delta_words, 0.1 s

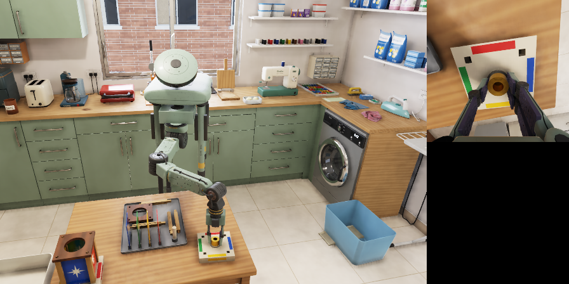R 27 997 1052, 0 100 -7, 100 0 -3, 36. Base. Camera 1803, 1 43 90, 100 -2 0

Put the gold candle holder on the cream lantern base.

R down 2 near 1 tipaway 4 close 34 B500500500
